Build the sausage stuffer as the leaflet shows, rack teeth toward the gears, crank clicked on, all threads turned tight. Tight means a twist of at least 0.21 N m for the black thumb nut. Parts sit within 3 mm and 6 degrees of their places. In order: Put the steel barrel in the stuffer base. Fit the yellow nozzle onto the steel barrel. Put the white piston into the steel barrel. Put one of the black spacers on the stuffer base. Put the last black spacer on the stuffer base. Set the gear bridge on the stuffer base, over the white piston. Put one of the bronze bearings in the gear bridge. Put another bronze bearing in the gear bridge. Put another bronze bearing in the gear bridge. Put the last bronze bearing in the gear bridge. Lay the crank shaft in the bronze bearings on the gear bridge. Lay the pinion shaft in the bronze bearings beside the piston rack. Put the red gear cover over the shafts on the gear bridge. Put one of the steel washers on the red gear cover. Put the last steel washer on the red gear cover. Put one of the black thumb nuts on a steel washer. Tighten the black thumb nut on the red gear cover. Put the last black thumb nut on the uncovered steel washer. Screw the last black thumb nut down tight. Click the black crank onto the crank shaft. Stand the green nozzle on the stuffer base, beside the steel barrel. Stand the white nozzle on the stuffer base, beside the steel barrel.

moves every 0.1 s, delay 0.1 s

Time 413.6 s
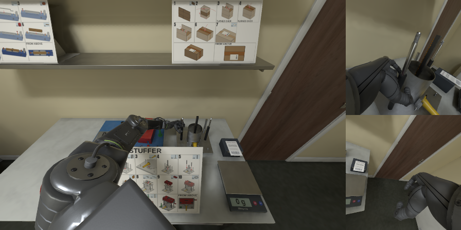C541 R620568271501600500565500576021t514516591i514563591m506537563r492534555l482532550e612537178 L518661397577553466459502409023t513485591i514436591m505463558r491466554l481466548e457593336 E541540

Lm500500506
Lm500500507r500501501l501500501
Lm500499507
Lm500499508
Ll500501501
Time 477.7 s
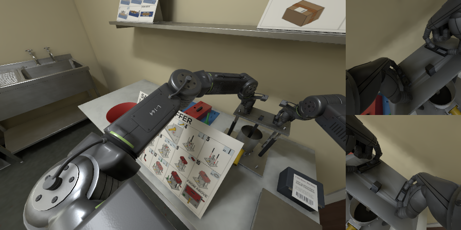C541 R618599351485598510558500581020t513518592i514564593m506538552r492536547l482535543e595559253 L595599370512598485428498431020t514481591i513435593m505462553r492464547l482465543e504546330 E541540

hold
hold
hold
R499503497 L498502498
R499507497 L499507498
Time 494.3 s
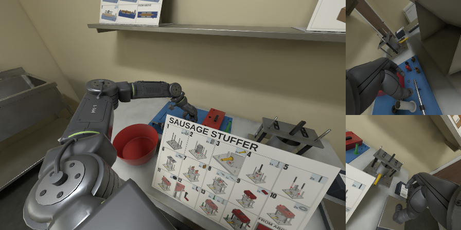C541 R621568271499600499565501576029t513510591i513568591m506536562r492534555l482533550e612536178 L520618370501600495403502523022t513485604i512437605m505464563r492467556l482467550e437557341 E541540

L459547516504518500500
L464541514504516501500
L470534511503513501500
L481522506502509501500
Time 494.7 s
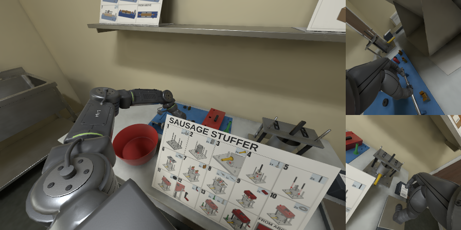C541 R621568271499600499565501576029t513510591i513568591m506536562r492534555l482533550e612536178 L507633376500600499409501542022t513485604i512437605m505464563r492467556l482467550e437564341 E541540

L490511503
hold
hold
hold
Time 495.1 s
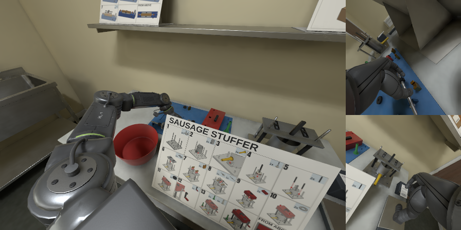C541 R621568271499600499565501576029t513510591i513568591m506536562r492534555l482533550e612536178 L502639378500600500413500549022t513485604i512437605m505464563r492467556l482467550e438567341 E541540

hold
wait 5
L500512498500493499500e500502500
L500524498500487499500
L500531497500487499500
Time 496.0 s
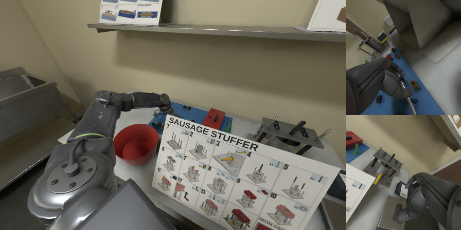C541 R621568271499600499565501576029t513510591i513568591m506536562r492534555l482533550e612536178 L502640378500600500411500546022t513485604i512437605m505464563r492467556l482467550e438567341 E541540

L499530498
L499520498500496500500
hold
hold
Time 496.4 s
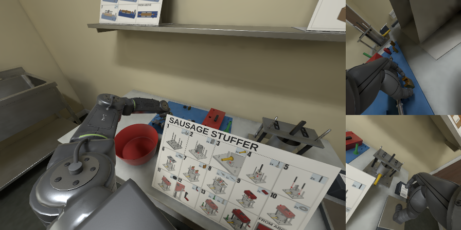C541 R621568271499600499565501576029t513510591i513568591m506536562r492534555l482533550e612536178 L502649377500600500407500537022t513485604i512437605m505464563r492467556l482467550e438570340 E541540

L500500499
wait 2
Lt500495500i500505500
hold
Lt500495500i500505500
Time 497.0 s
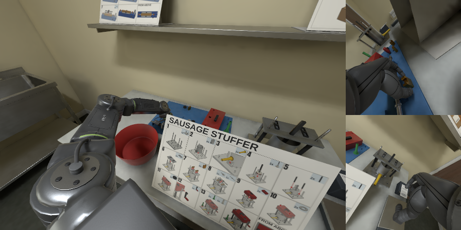C541 R621568271499600499565501576029t513510591i513568591m506536562r492534555l482533550e612536178 L502650377500600500407500537019t513483604i512439605m505464563r492467556l482467550e438571340 E541540

Lt499496500i500505500
Lt499496500i500505500
Lt500496500i500505500
Lt501500500i500502500
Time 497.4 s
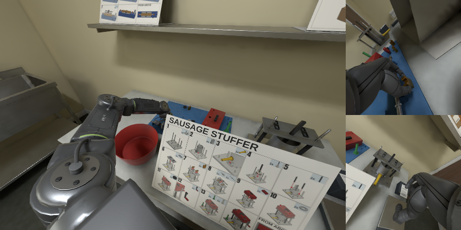C541 R621568271499600499565501576029t513510591i513568591m506536562r492534555l482533550e612536178 L502650377500600500407500537012t512478604i512444606m505464563r492467556l482467550e438571340 E541540

Lt501495499i501507498m500500499r500500499
Lt501489497i502512496m500500497r500500497l500500498
Lt501485495i503515495l501500498
Li502513496m500500497
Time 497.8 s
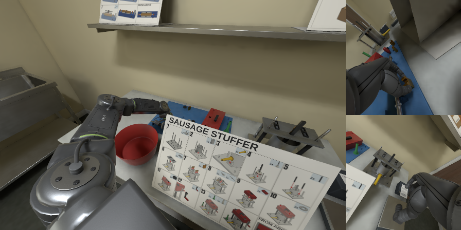C541 R621568271499600499565501576029t513510591i513568591m506536562r492534555l482533550e612536178 L502650377500600500407500537010t513478604i513446605m505463561r492466554l482467549e438571340 E541540

Lt501485496i502514496m500500497r500500498l501500498
Lr500500498
Lm500500497r500500498l500500498
hold
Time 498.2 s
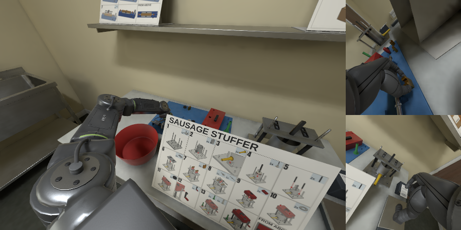C541 R621568271499600499565501576029t513510591i513568591m506536562r492534555l482533550e612536178 L502650377500600500407500537010t513477604i513446605m506463558r492467552l483467547e438571340 E541540

Lm500500497r500500498l500500498
L500498499
L500491499
L499483498m500499498r500499498l500499499
L499476498
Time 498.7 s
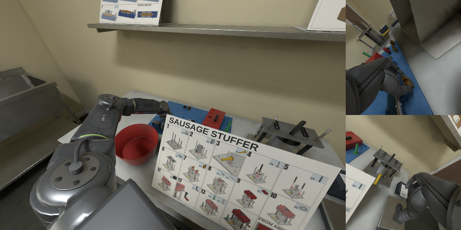C541 R621568271499600499565501576029t513510591i513568591m506536562r492534555l482533550e612536178 L502649377500600500407500537010t513477604i513445605m506463554r492467550l482467545e438570340 E541540

L499474498
L500480498
hold
Li502515495r499499499l500499499
